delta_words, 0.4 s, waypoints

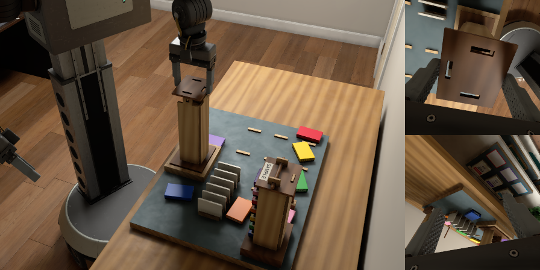R -420 750 755, 60 79 -9, -49 45 74, 77. L -25 634 965, 0 100 0, -92 0 39, 81. Base. Camera 1756, 0 64 77, 100 0 0

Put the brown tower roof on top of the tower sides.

R right 0 L right 2 tipaway 0 close 9 B500500500
